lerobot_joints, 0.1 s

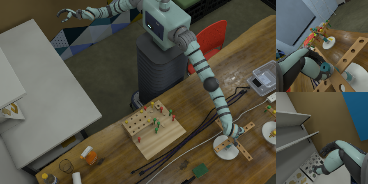R joints 24 44 0 120 134 99 -88, 525 -426 580, 97 -4 -23, -1 -99 15, 42, tips 13 12 104, 18 67 105, 3 67 105. L joints 1 62 40 31 45 -115 143, 44 812 248, 0 0 -100, 98 -18 0, 28, tips 13 -19 105, 18 -59 105, 3 -59 105. Torso joints 426. Base. Camera 849 931 1809, -28 -41 -87, -80 60 -3
{"right_j1.pos": 23.9, "right_j2.pos": 44.1, "right_j3.pos": -0.2, "right_j4.pos": 120.3, "right_j5.pos": 134.5, "right_j6.pos": 98.7, "right_j7.pos": -87.7, "right_grip.pos": 52, "right_thumb_x.pos": 12.8, "right_thumb_y.pos": 12.1, "right_thumb_z.pos": 104.3, "right_index_x.pos": 17.5, "right_index_y.pos": 66.5, "right_index_z.pos": 105.1, "right_middle_x.pos": 3.5, "right_middle_y.pos": 67.2, "right_middle_z.pos": 104.8, "left_j1.pos": 1.3, "left_j2.pos": 62.3, "left_j3.pos": 39.6, "left_j4.pos": 31.2, "left_j5.pos": 44.8, "left_j6.pos": -114.9, "left_j7.pos": 142.5, "left_grip.pos": 34, "left_thumb_x.pos": 12.6, "left_thumb_y.pos": -18.6, "left_thumb_z.pos": 104.8, "left_index_x.pos": 18.2, "left_index_y.pos": -59.1, "left_index_z.pos": 105.4, "left_middle_x.pos": 3.3, "left_middle_y.pos": -58.6, "left_middle_z.pos": 105.3, "t1.pos": 426.4, "forward.pos": 0.0, "left.pos": 0.0, "turn_left.pos": 0.0}

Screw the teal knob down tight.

{"right_j1.pos": 23.9, "right_j2.pos": 44.1, "right_j3.pos": -0.2, "right_j4.pos": 120.3, "right_j5.pos": 134.5, "right_j6.pos": 98.7, "right_j7.pos": -87.7, "right_grip.pos": 53, "right_thumb_x.pos": 12.8, "right_thumb_y.pos": 12.1, "right_thumb_z.pos": 104.3, "right_index_x.pos": 17.5, "right_index_y.pos": 66.3, "right_index_z.pos": 105.0, "right_middle_x.pos": 3.4, "right_middle_y.pos": 67.0, "right_middle_z.pos": 104.7, "left_j1.pos": 1.4, "left_j2.pos": 62.4, "left_j3.pos": 39.5, "left_j4.pos": 30.8, "left_j5.pos": 44.7, "left_j6.pos": -114.5, "left_j7.pos": 142.3, "left_grip.pos": 14, "left_thumb_x.pos": 13.6, "left_thumb_y.pos": -30.1, "left_thumb_z.pos": 102.3, "left_index_x.pos": 17.1, "left_index_y.pos": -52.0, "left_index_z.pos": 103.9, "left_middle_x.pos": 3.3, "left_middle_y.pos": -55.6, "left_middle_z.pos": 104.2, "t1.pos": 426.4, "forward.pos": 0.0, "left.pos": 0.1, "turn_left.pos": 0.0}
